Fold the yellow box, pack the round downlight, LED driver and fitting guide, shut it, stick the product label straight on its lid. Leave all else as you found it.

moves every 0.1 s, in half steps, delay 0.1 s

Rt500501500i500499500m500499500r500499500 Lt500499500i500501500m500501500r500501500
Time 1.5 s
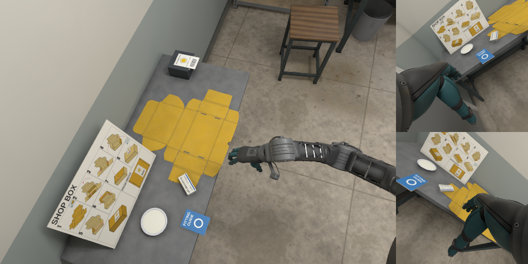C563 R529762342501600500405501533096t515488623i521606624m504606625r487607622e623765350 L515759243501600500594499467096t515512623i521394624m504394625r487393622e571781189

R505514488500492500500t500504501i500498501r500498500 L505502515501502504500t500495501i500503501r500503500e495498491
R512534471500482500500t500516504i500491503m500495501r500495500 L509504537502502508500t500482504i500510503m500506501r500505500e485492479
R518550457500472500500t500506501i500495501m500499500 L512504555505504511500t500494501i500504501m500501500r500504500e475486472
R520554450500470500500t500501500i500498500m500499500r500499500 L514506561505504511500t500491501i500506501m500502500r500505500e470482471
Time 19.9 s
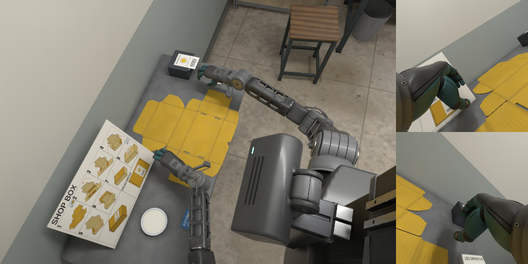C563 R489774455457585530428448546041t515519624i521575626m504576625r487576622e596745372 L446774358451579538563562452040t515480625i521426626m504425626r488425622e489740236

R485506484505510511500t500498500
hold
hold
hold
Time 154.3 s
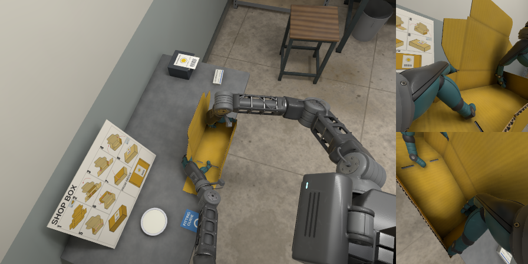C563 R509781400546587519411546505086t516489623i521590626m504590625r489589622e597741386 L481788361517561577581535454070t524496621i521411625m504411625r488411622e494729231

R516498497
R513488496
R513478488t500513502
R511468474 Li501503501
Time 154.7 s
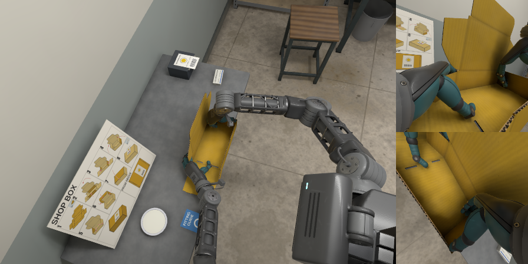C563 R511780400547587518412547504078t515497624i521590626m504590625r489592621e598740387 L482788361517561577581536454068t523494621i521411625m504411625r488411622e494729231

R510472470t500507500i500498500r499503500
Rt500495499i500503499m500503500
Rr500504500
hold
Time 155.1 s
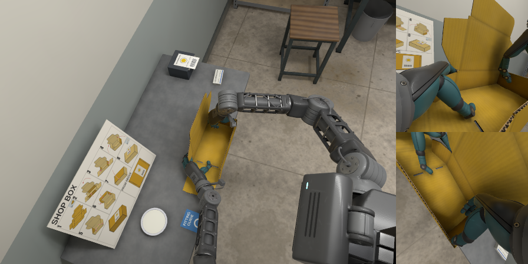C563 R512775396545587518411545504068t515507625i521590626m504591625r487593622e599739387 L482788361517561577581536454069t524495621i521411626m504411625r488411622e494729231

Li500504500
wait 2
L503502497500500500500
R503502497
hold
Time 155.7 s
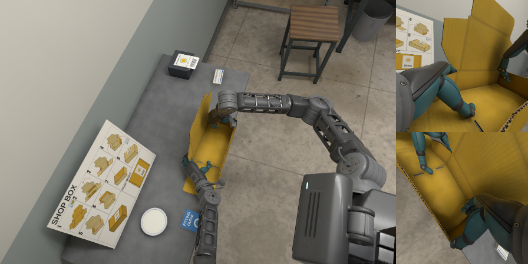C563 R512775396545587518411545504077t515501624i521593625m504593625r487594622e599739387 L482788361518561577582534454068t520494621i520412625m504411625r488411622e494728231

Li502501500
hold
L500516494
R499502496 L502528491496502516500i502500500
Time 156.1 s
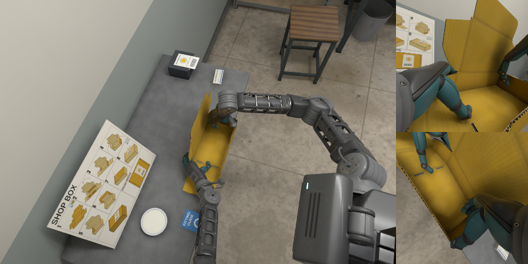C563 R512775396545587518411545504077t515501624i521593625m504593625r487594622e599739387 L482787361518560578583533455068t515495621i520412625m504411625r488411622e494728231

R497500497 L501542489496504522500
L503542489496504522500i503501500
R501502498 L503540491
hold
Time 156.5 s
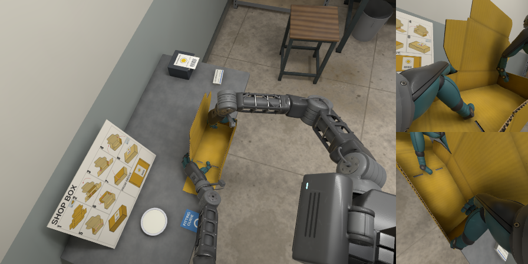C563 R511774396545587518411545504077t515501624i521593625m504593625r487594622e598739387 L482788360516561577580538453069t522494620i522410625m504411625r488411622e494729231

hold
Li500503501
R500502494497496503500t500502500i500498500m500498500r500498500
R497502489491486511500
R493502485487476519500t500504500i500497500m500499500r500496500 Li499504501
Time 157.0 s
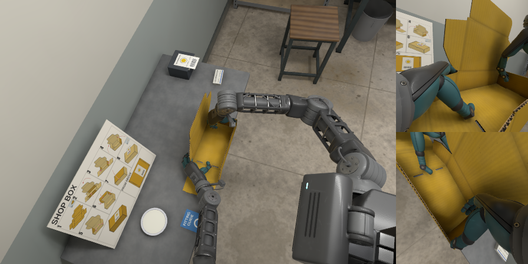C563 R511774396544588518411545503077t515501624i521593625m504593625r487593622e599739387 L482788360516562577580537453069t522494620i522409625m504411625r488411622e494729231

R491502484484472522500t500513501i500492501m500497500
R491504484484472522500t500503500i500497500m500499500r500496500
R491504484482472522500t500516499i500491500m500494499 Li500505500
R491504484482470522500t500498500i500501500m500499500r500496500 Li500506500
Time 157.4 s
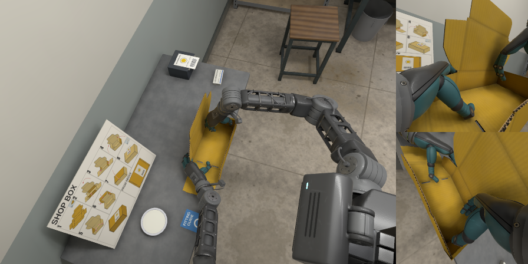C563 R508775393529595515407531483063t515510625i521586626m504590625r487589622e603740387 L482788360516562577580538453069t522494620i521409626m504411625r488411622e494729231

R491506484482470524500t500510499i500494500m500496500
R491510484484472524500t500495500i500499500m500496501r500496500
R491518484484472522500t500497500i500499500
R492536488485474519500t500495500i500501500m500497500
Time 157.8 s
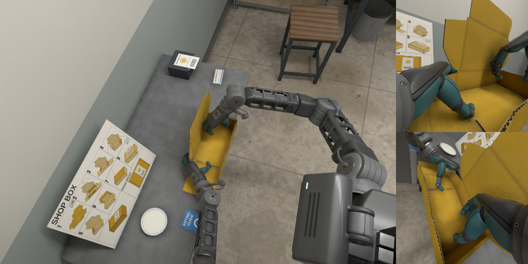C563 R505776390511599508409513461053t515516624i521582625m504586625r487585622e608741387 L482788360516562577580538453068t522494620i521411625m504411625r488411622e494729231

R496570493489482514500
R501590498494492506500
R503578497 L504534493
R504546499 L504532493
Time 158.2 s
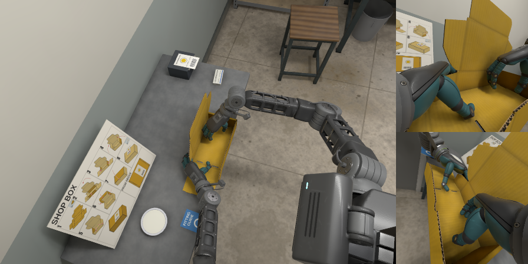C563 R503787389501600500414501449057t515511624i521583625m504583625r487584622e608747383 L482788360516562577580538453068t522494620i521411625m504411625r488411622e494729231

R507530496 L504530493
R508530500500498500500t498502500 L507528496499498511500
R505530511500492500500 L510528505499492511500
R505530524499488498500t496503500 L515528514499488511500e523526527
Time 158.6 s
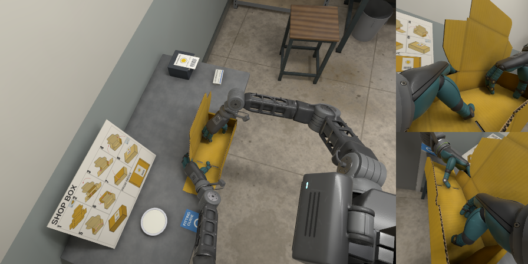C563 R502789389500600500414500449058t518509624i522583625m504583625r487584622e608748383 L481788360516562577580538453069t521495620i520412625m504411625r488411622e494728231

R502530535499486498500t494503501 L520530523499486511500i501502500e529534533
R502530541502486499500t490503501i499499500 L524532532499484511500e536540535
R500530548502486499500t487501502 L527532540499484511500i502501501e541542540
R500530554502486499500t484499502i499498500m499500501 L532532545500484513500i503501501e546546541
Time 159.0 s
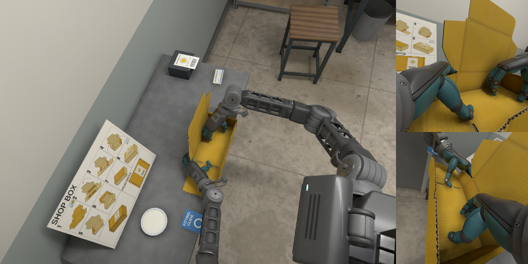C563 R501789392500600499420500441056t529513623i522584625m504583625r490583621e603748383 L481787362509562578584537460070t519496619i519412625m504411625r488411622e496729234

R500530556500486500500t482496502i499497500 L536532550500486513500e550546548
R504530534498488501500t481497499r497502500 L530530531497488511500i503505501e541536538
R505530511t484496498r497502500 L527530513
Rt483496498i501500500r496503500 Li503506501
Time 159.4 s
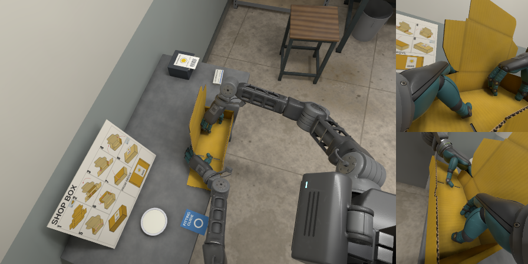C563 R500789402500600500426500433053t519514625i520582625m503583625r489581622e597747383 L483787369501561579588537470065t517490620i520409625m504411625r488410622e501735239

Rt483495498m501500500r496504500
Rt483495499i501501500
Rt484495499i500501500r496504500 Li503508500
R502522508499496498500t485494499r496505499 L518528505497498511500
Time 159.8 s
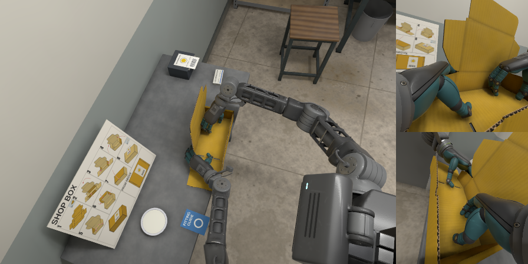C563 R500789402499600501426500433054t515513624i521582625m504583625r488582622e597746383 L483787369500562579588537471065t517489620i520408625m504411625r488410622e501735240

R498514515499490498500i500501500 L516524506497492511500e523524514
R495510518498490499500t488494499 L519524507495490512500i503506501e526528515
R495510518499492496500t500496500m500500501 L520524511497490511500e530532516
R495508518501496496500t510511501i499493500m500497500r498502500 L522524512497492509500e531530518
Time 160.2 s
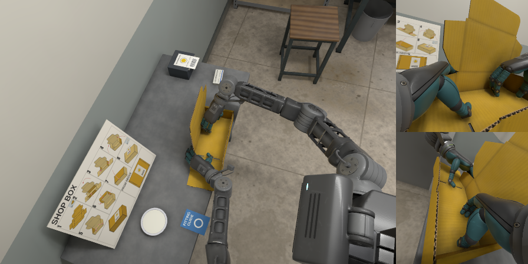C563 R500790403499600500431499428061t503508623i521584625m504584625r488582621e594746383 L483787369497563578589538474064t516490620i521410625m504411625r488410622e502737240

R496510520501496498500t511526497i499485499m500492499r499502500 L526524515498492509500e533530519
Rt511540491i499477497m499488498 L525526513499492511500i504507501e531526520
R499510511t509538491m500490498r497501500 Li504508501e527520519
Rt503487502i501504501m499501501r497498500
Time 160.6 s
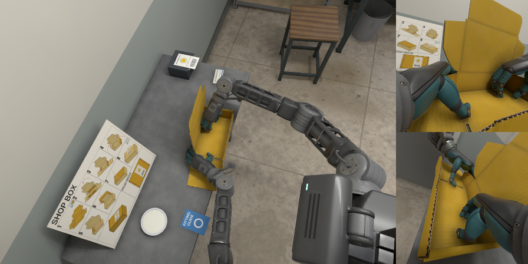C563 R499790405498600501435499424021t514537620i520570624m504576624r491582621e591745383 L483787369494562578591536478065t514490620i521410625m504411625r488410622e504740240

Rt500468507i501520503m500509502r498501500 Lt478511497
Ri501526503r497501500
Rt499480502i501524501m500507501r497503500 Lt479511498i504509501
Rt499484500i501520499m499502500r496504500
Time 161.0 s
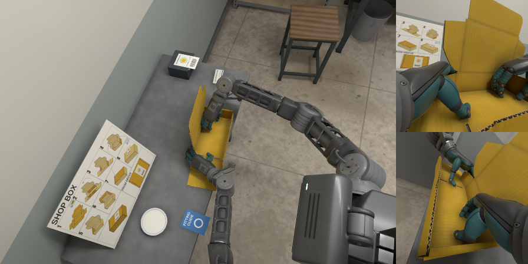C563 R499789405498600501434499424045t516519624i521578626m505582625r492580621e591745383 L483787369494562578591536478065t514490619i521410625m504411625r488410622e505740240

Rt499486500i501516499r495505500
Rt499486500i500502499 Lt480511498
Rt499486500i499491501r494506500 L521522508
R501512504t500486500i499489501r494506500 L515516502i503509501e514516504
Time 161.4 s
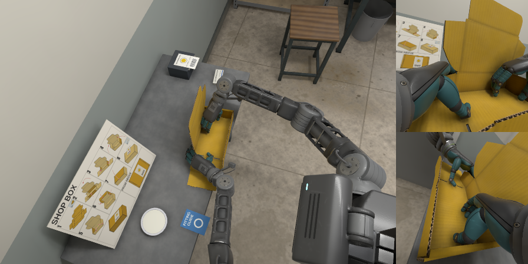C563 R499789405498600501434499425059t515514624i522593625m504583625r491581622e591745383 L483787369494562578591536478065t514490619i521410625m504411625r488410622e505740240

R501514502t500486500r493506500 L511510497t481512498e509518495
R500516500i500495500r492506500 L506506492498500513500i503509501e505518490
R499516504497502497500 L508504491498498513500e506518494
R500514508498498494500i501495500r492504499 L508506493496494514500t482509497i502505501e513520502
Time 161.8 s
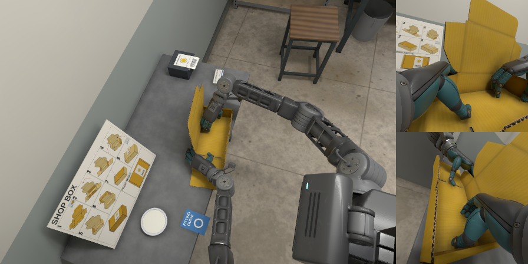C563 R499789405498600501434499425065t514504624i520585625m504583625r488584622e591745383 L483786369493562578591537478066t514494621i522415626m504411625r488410622e504741239

R500514515498496494500t501498500r493503499 L515510500497492511500i501503500e521522508
R499514517499496496500t500499500i501495500 L518510503497492509500i501503500e524522511
R498516520499498496500t498500500i500494500 L520510504498492509500t484507497i501503500e524522511
R498516521499498496500t497500500 L523510508498492509500t485508498e527522513
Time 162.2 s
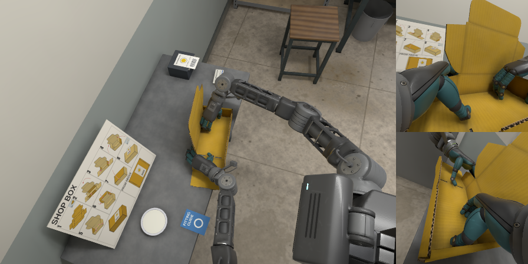C563 R499789406498600501439500421064t517505624i521584625m504584625r487584622e588744383 L484786369488563577591538483068t513495621i522413626m504411625r488410622e507745239

R499514517499500496500t497502500m501499500 L518512505t486508498i501503501e522518512
R502514508t499503500r496501499 Lt487508498i501502500
Rt498503500m501498500r496500500 Lt488508498i501502500
Rt498504500r497500500 Lt489509498
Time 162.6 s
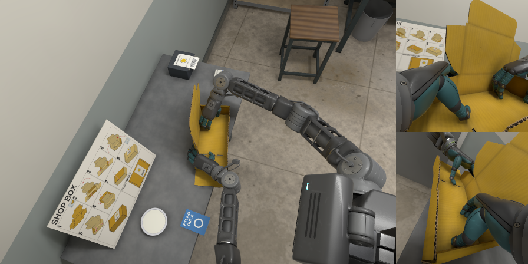C563 R498789408499600501441500419063t516506624i521584625m504583625r485586621e585743382 L485786369485562577591538486068t511494621i522412626m504411625r488410622e510747240

Rt497505500i500494500r497500500 Lt490509498i500502500
Rt497506500r498499500 L510512497t490513498i500499500m500497500r500497500
R502516501t497507500m499499500r498498500 L504508484497498505500t491513498e502518485
R501516498 L495502468499496502500t497506502i500501500m500501500r500505500e496528468
R501516496t496507499r499499500 L489500457503494497500t501502502m500501500
Rt496508499i500494500r499499500 L487500456510490493500t503486503i499507500m500505500r500504500
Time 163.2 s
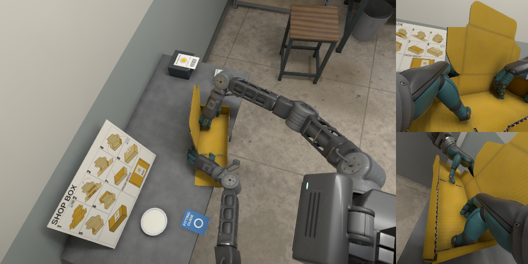C563 R498789408499600501440500420060t516507625i521583625m504582625r484584621e585743382 L485785367485563576591538487073t511498622i521411626m504409625r488409622e509750237

Rr501499500 L485500465519490488500t504469498i499515499m500508499
Rt498507500r502499500 L487502472524490484500t504466496i499517499m500510499r500501500
Rm500501500 L487502477528492481500t504467491i500520497m500514498
Rr502500500 L489502478528492481500t499516502i501493501m500501501r500504500
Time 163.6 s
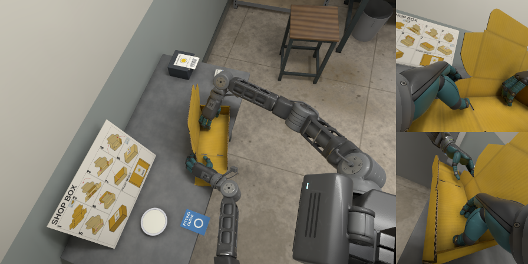C563 R498789408499600500439499420057t514510624i521582625m504582625r485583621e585743382 L482784361485555582595532497036t515472623i520425625m504417625r488414622e509754230

Rt499506500 L488504481528492483500i501488501
Ri499496500m500501501 L488504481530492482500t498524504i500489501m500497501r500505500e512520484
R503510497t499507500 L488504483530492482500t500508501i500498500
R503506497m500501501 L488504483526492484500
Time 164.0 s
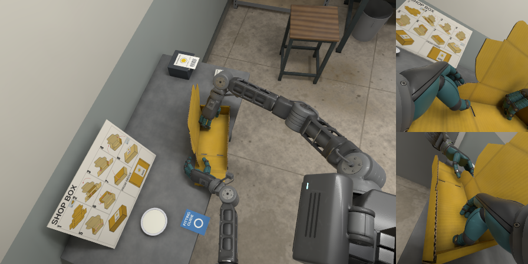C563 R498789408499600500439500421057t514510624i522582625m504582625r487583621e584743382 L480784358486540591598519507050t515484624i521420625m504419625r488418622e511759226

Rt500506500 L494504487517496488500
R501506498t501503500i500499500m500502500
Ri500501500
Rt502500500m501502500 L500502500
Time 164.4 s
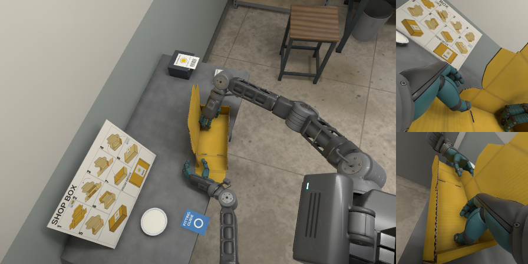C563 R498789408499600500439500421051t513515624i521579625m504582625r487583621e585743382 L478784355486529595599510512050t515486625i521420626m504421625r488420622e512762224

Ri500502501
R501504496t503499501i500503501
Rt503498501i500504501e501506502 L501500498e496504501
R501504498t501497500i500505500m500499500e501512502 Le494512500
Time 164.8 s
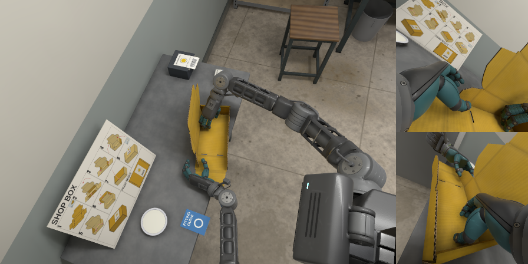C563 R498789408499600500439500420052t515514624i521578626m505584625r487583621e584743382 L478784356486529595599510512050t515486625i521421626m504421625r488420622e513762224

Ri501505500e501520504 L499500498e491518498
Rt500496500i501506500e502524506 Le491524498
Ri501505500e502526506 L502498499e489528499
Rt500497500i500505499e502528506 Le489530497
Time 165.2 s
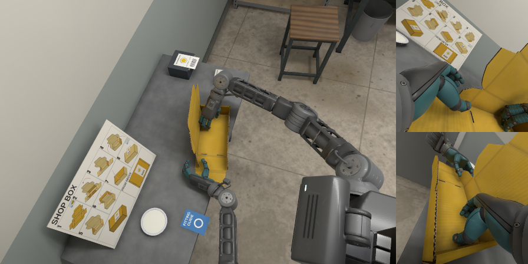C563 R498789408499600500439500420054t515512624i521581626m505583625r487583621e585746383 L478784356486529595599510512050t515486625i521421626m504421625r488420622e511765224

R503504497t500497500i500504499e502530506 Le487530500
Re500530506 Le487530500
Ri500499500m499500500e500530506 Le487530500
Ri500497500e498530507 Le487530500
